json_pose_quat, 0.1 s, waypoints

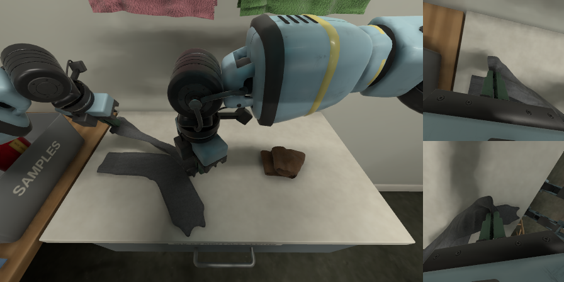R 424 23 905, 2 2 -100, -84 -54 -3, 4. L 574 288 909, 44 -2 -90, -5 -100 0, 5. Base. Head 0 48. Camera 219 0 1222, 67 0 -74, 0 -100 0
{"right": {"position": [0.424, 0.023, 0.905], "rotation": [0.012, -0.878, 0.479, -0.006], "gripper": 0.004}, "left": {"position": [0.574, 0.288, 0.909], "rotation": [0.006, 0.974, -0.024, 0.223], "gripper": 0.005}, "base": [0.000, 0.000, 0.000], "head": [0.000, 0.838]}

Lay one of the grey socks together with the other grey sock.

{"right": {"position": [0.411, 0.027, 0.892], "rotation": [-0.002, -0.878, 0.478, 0.005], "gripper": 0.001}, "left": {"position": [0.565, 0.292, 0.896], "rotation": [0.009, 0.971, -0.030, 0.237], "gripper": 0.007}, "head": [-0.011, 0.833]}
